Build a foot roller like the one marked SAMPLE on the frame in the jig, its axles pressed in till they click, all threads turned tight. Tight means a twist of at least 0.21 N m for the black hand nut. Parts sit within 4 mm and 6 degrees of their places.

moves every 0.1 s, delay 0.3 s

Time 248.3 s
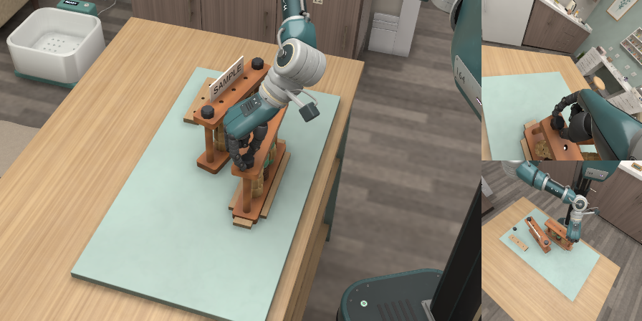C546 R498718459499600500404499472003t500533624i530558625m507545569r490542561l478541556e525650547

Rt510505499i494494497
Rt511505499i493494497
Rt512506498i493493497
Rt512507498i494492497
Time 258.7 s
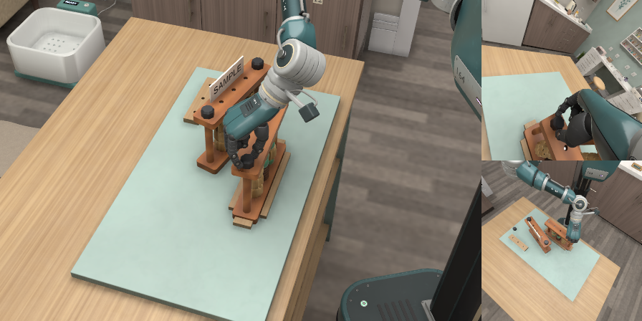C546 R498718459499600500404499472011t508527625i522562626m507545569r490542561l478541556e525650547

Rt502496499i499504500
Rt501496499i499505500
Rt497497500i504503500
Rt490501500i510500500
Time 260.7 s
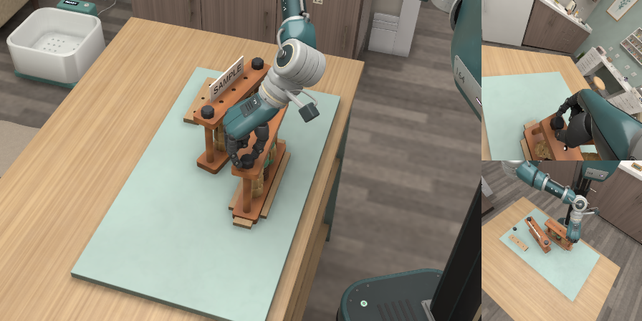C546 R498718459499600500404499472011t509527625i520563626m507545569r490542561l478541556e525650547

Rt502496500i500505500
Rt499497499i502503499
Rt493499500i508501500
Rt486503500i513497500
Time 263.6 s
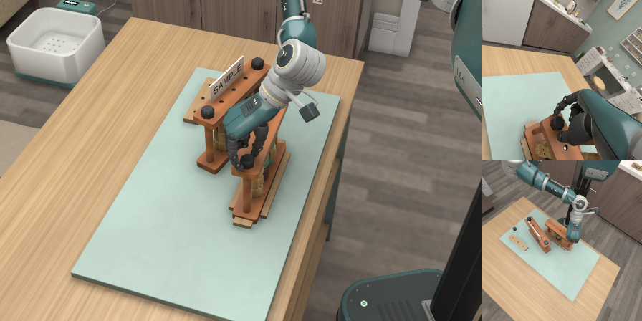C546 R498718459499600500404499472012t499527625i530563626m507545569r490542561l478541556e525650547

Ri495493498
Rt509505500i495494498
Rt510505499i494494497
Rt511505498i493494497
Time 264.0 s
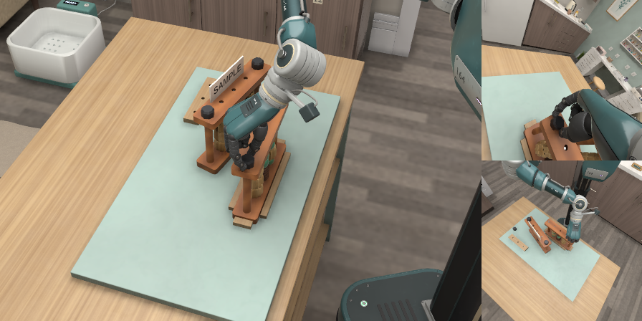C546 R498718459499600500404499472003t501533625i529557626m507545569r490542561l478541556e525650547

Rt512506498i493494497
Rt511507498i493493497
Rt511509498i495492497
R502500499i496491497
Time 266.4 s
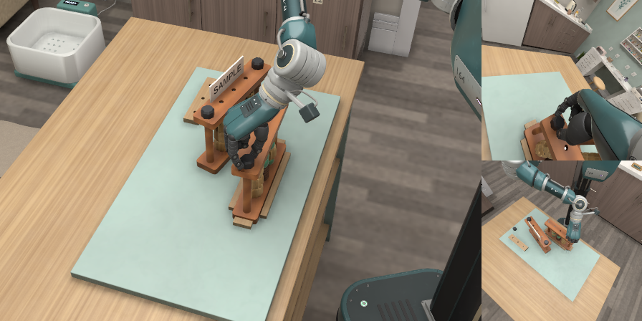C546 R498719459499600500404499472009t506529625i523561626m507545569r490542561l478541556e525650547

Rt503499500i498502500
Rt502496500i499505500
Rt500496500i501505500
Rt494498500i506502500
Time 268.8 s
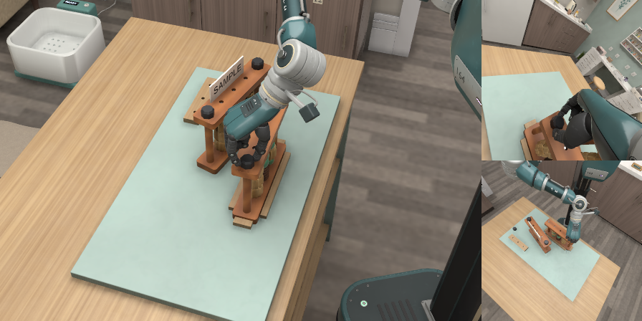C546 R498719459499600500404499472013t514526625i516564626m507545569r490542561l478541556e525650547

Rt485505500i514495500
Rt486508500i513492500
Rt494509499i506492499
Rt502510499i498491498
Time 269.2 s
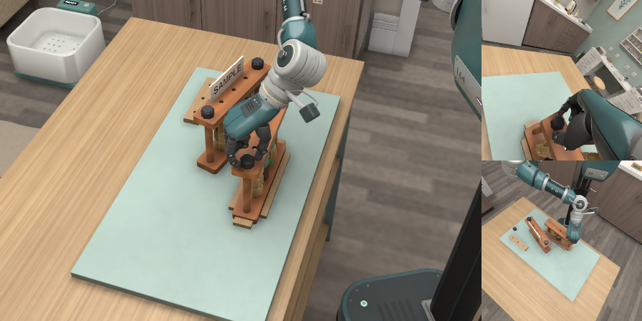C546 R498719459499600500404499472019t510522625i520568626m507545569r490542561l478541556e525650547

Rt508511499i494490497
Rt509506500i494492498
hold
Rt509504500i495493498
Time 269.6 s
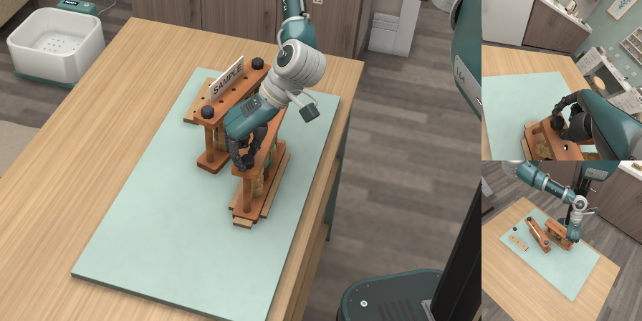C546 R498719459499600500404499472004t499532624i531558625m507545569r490542561l478541556e525650547

Rt509505499i494493497
Rt510505498i493493497
Rt511506498i493493497
Rt511507498i494493497
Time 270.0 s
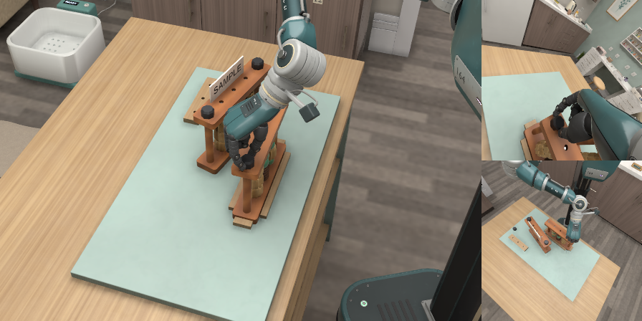C546 R498718459499600500404499472005t502532625i528559626m507545569r490542561l478541556e525650547

Rt511509498i495492497
Ri496491497
Rt504500500i496501500
Rt502498500i498503500
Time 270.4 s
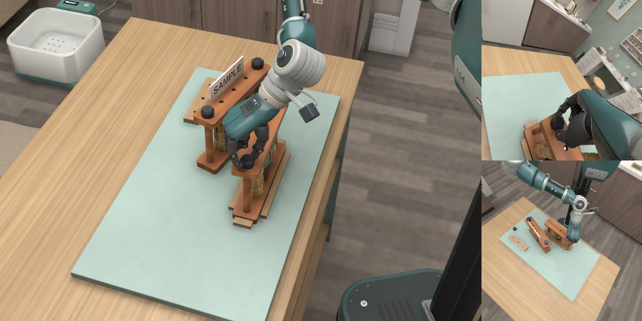C546 R498719459499600500404499472011t508527625i521562626m507545569r490542561l478541556e525650547

Rt501496500i499505500
Rt499496500i502503500
Rt493499500i508501500
Rt487503500i513496500
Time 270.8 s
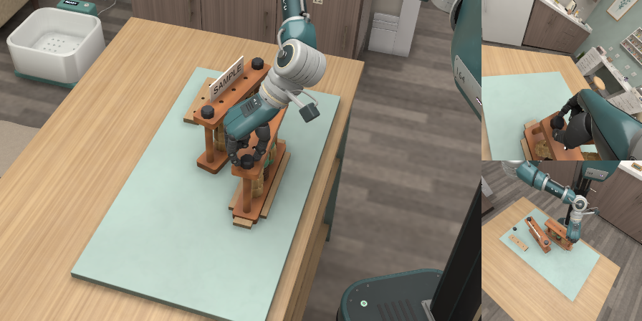C546 R498719459499600500404499472014t514525625i515565626m507545569r490542561l478541556e525650547

Rt485507500i514493500
Rt490508499i508492499
Rt499509499i501492499
Rt506511499i495490498
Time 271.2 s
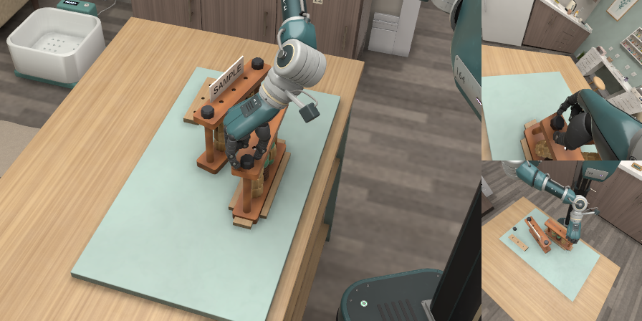C546 R498719459499600500404499472018t507523625i523567626m507545569r490542561l478541556e525650547

Rt509510500i494490498
Rt509506500i495492498
Rt509505500i495493498
Rt509505499i494493497
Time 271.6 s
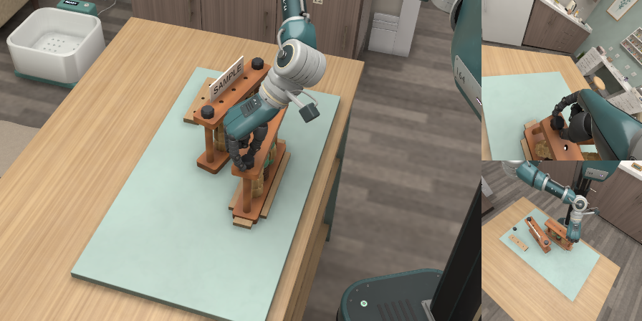C546 R498719459499600500404499472003t500533624i530558626m507545569r490542561l478541556e525650547

Rt510505499i493493497
Rt511505498i493493496
Rt511506498i493493497
Rt511508498i494492497
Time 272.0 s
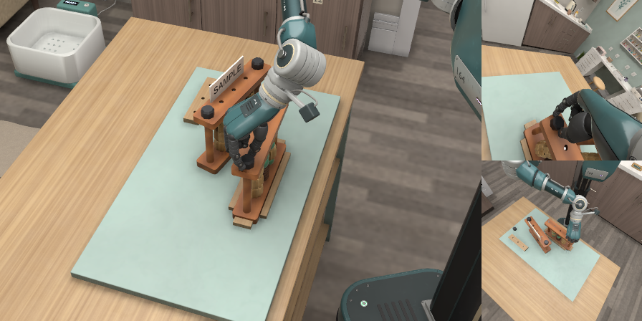C546 R498718459499600500404499472005t502531625i528559626m507545569r490542561l478541556e525650547

Rt510509498i495491497
hold
Rt503499500i498501500
Rt501496500i499504500
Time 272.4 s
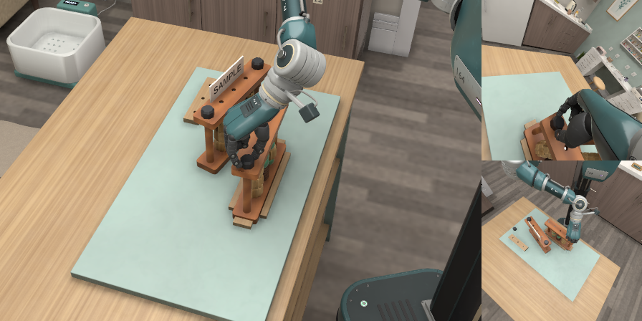C546 R498719459499600500404499472011t510527625i519563626m507545569r490542561l478541556e525650547

Rt500496500i500505500
Rt495497500i505503500
Rt489501500i511499500
Rt485506500i515494500
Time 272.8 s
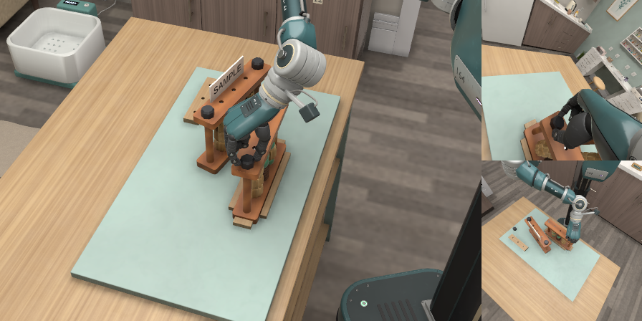C546 R498719459499600500404499472015t514525625i515565626m507545569r490542561l478541556e525650547

Rt487508500i512492500
Rt495509499i504492499
Rt504510499i497491498
Rt509511499i494489497
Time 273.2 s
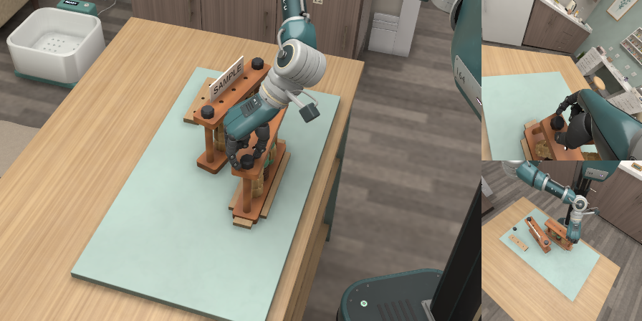C546 R498719459499600500404499472016t504524625i526566626m507545569r490542561l478541556e525650547

Rt509506500i494492498
hold
Rt509504500
Rt510505499i495493497
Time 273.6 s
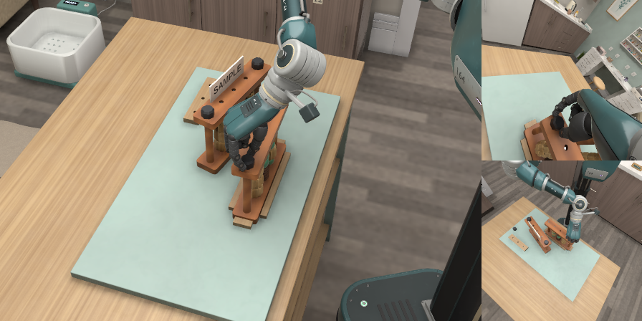C546 R498719459499600500404499472003t500533624i530558625m507545569r490542561l478541556e525650547

Rt511505498i493493497
Rt512506498i493493497
Rt512507498i493492497
Rt511508498i495492497
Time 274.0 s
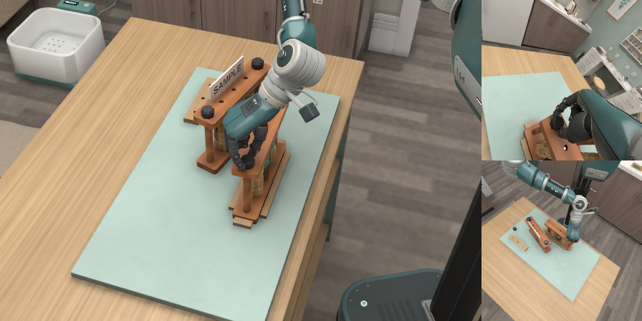C546 R498718459499600500404499472005t503531625i527559626m507545569r490542561l478541556e525650547

Ri496491497
Rt504500500i496501500
Rt502497500i498503500
Rt501496500i499505500
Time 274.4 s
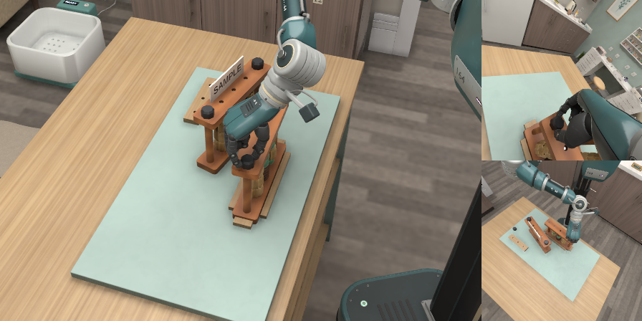C546 R498719459499600500404499472012t511527625i518563626m507545569r490542561l478541556e525650547

Rt498497500i503503500
Rt491500500i509500500
Rt486504500i514496500
Rt486507499i514493499
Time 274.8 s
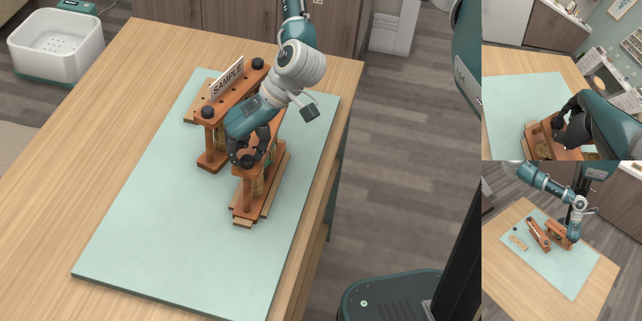C546 R498719459499600500404499471016t514524625i515566626m507545569r490542561l478541556e525650547

Rt492508499i507492499
Rt501509500i500491499
Rt507510500i495490498
Rt508510500i494490498
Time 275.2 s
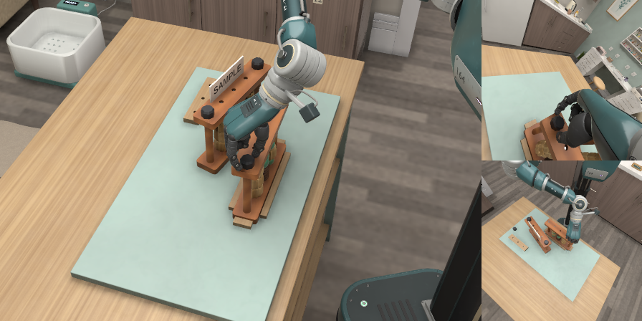C546 R498719459499600500404499472013t501526625i529564626m507545569r490542561l478541556e525650547

Rt508506500i494493498
Rt509505500
Rt509505499i494494497
Rt510505499i494494497
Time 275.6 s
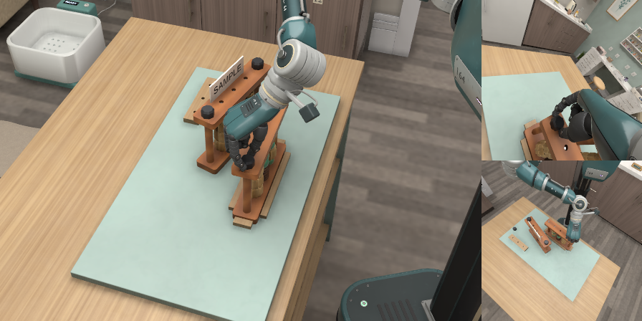C546 R498719459499600500404499472003t501533625i530558626m507545569r490542561l478541556e525650547

Rt511506498i493493497
Rt512507498i494493497
Rt511508498i494492497
Rt510509497i495491497
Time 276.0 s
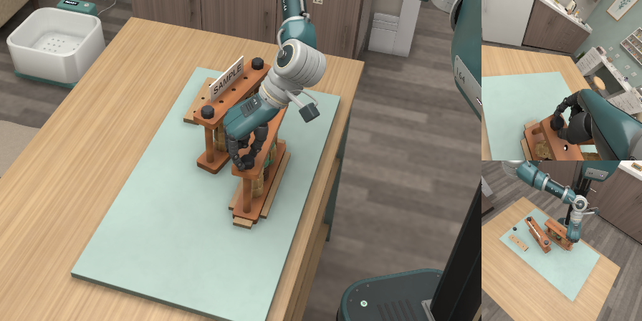C546 R498718459499600500404499472007t503530625i525560626m507545569r490542561l478541556e525650547

hold
Rt503498500i498502500
Rt502496500i500505500
Rt499496500i501505500
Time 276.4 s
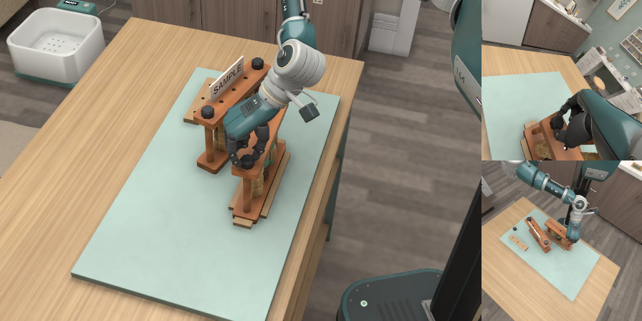C546 R498719459499600500404499472012t512526625i517563626m507545569r490542561l478541556e525650547

Rt494498500i506502500
Rt488502500i512497500
Rt485507500i514493500
Rt489509500i510492500
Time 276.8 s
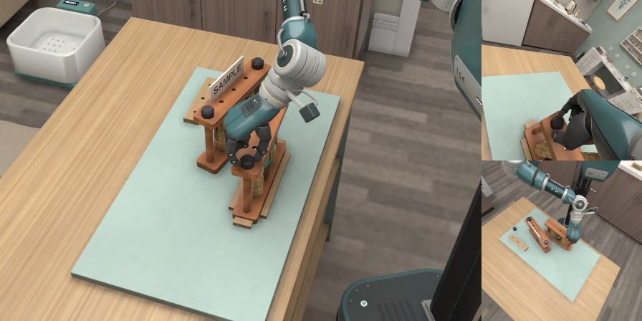C546 R498719459499600500404499472018t515523625i516567626m507545569r490542561l478541556e525650547

Rt497509500i503492499
R501500499t505510499i497491498
Rt508510499i494490497
Rt509506500
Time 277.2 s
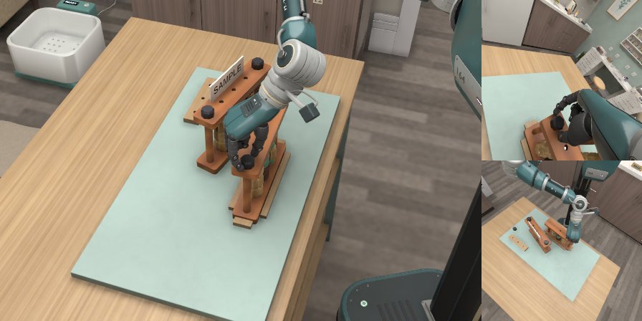C546 R498719459499600500404499472011t499527625i531562626m507545569r490542561l478541556e525650547

Ri495493498
Rt509505500i494494498
Rt510505499
Rt511505498i493494497
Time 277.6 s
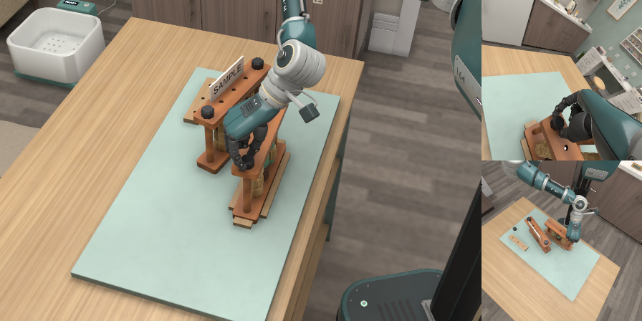C546 R498719459499600500404499472003t501533625i529558626m507545569r490542561l478541556e525650547

Rt512506498i494493497
Rt512508498i493493497
Rt511509498i495492497
Ri496491497
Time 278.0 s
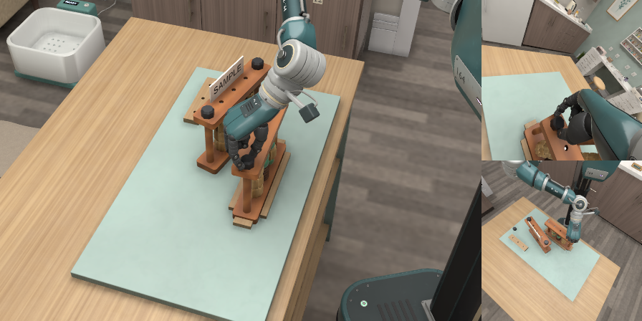C546 R498719459499600500404499472008t504529625i525560626m507545569r490542561l478541556e525650547

Rt504499500i497501500
Rt503497499i499504500
Rt501496499i500505500
Rt497498500i504503500
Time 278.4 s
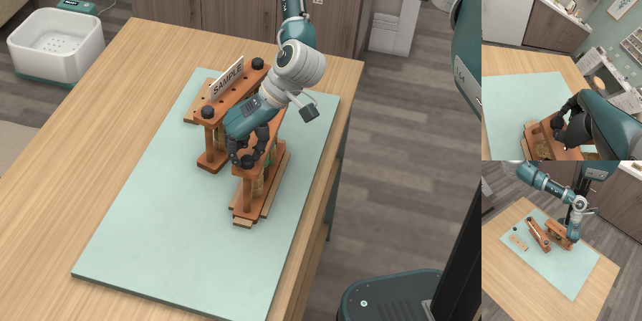C546 R498719459499600500404499472012t513526625i516563626m507545569r490542561l478541556e525650547

Rt490501500i510500500
Rt485505500i514495500
Rt486508500i513493500
Rt494508500i506492499
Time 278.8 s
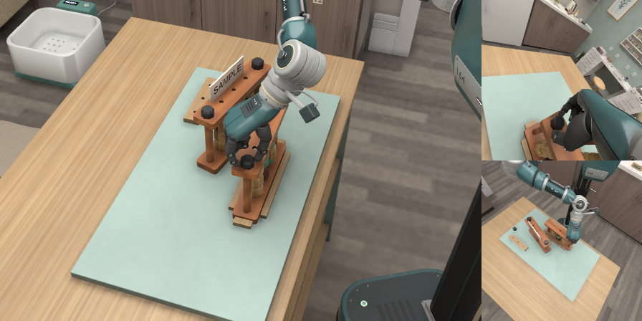C546 R498719459499600500404499472019t514522624i516568626m507545569r490542561l478541556e525650547

Rt502510500i498491499
Rt508511499i494489498
Rt509507500i494492498
Rt509505500
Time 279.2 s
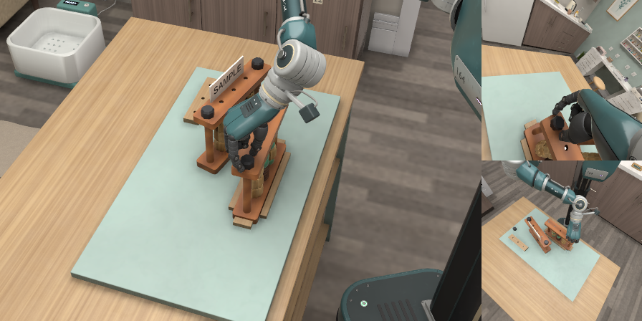C546 R498719459499600500404499472009t498529625i532561626m507545569r490542561l478541556e525650547

Ri495494497
Rt510505499i495494497
Rt511506498i494494497
Rt511506498i493494497
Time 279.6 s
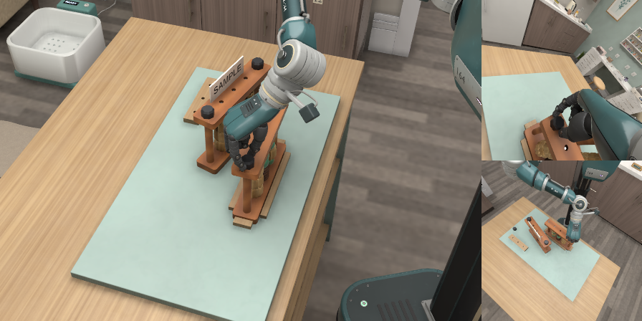C546 R498719459499600500404499472004t501532625i528558626m507545569r490542561l478541556e525650547

Rt511507498i493493497
Rt511508498i494492497
Ri496491497
Rt505500500i497501500
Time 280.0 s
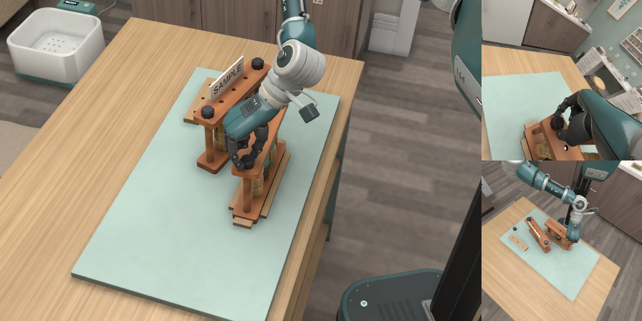C546 R498719459499600500404499472009t506528625i523561626m507545569r490542561l478541556e525650547

Rt503498499i498503500
Rt502496499i499505500
Rt499497500i502504500
Rt492499500i507501500
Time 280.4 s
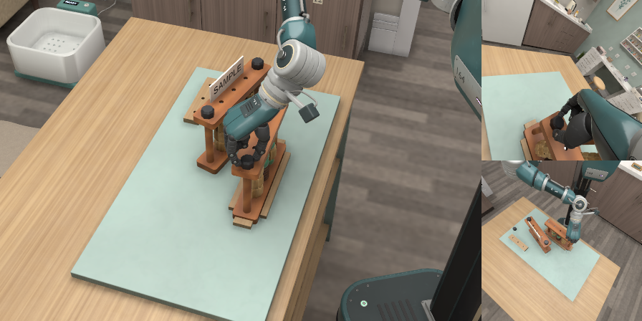C546 R498719459499600500404499472013t513525625i516563626m507545569r490542561l478541556e525650547

Rt487504500i513497500
Rt485508500i514493500
Rt490509500i509492500
Rt499509500i502491499
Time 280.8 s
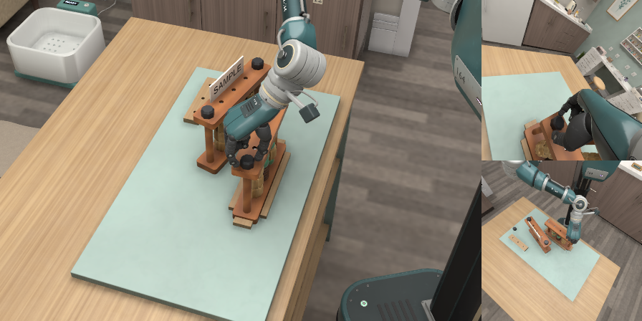C546 R498719459499600500404499472019t512522625i518568626m507545569r490542561l478541556e525650547

Rt506510499i495490498
Rt509510499i494490497
Rt509505500i495493498
Ri495494498
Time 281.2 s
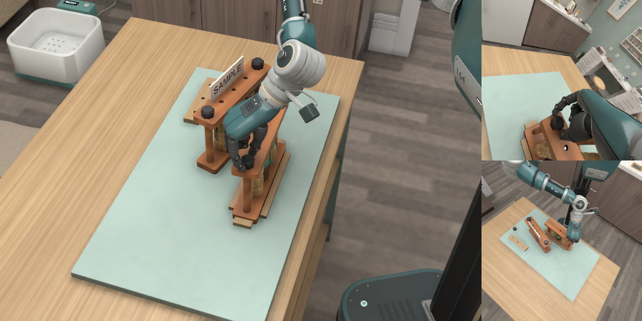C546 R498719459499600500404499472006t498531625i531559626m507545569r490542561l478541556e525650547

Rt509505500i494494498
Rt510505499i494494497
Rt511506498i493494497
Rt511507498i493493497
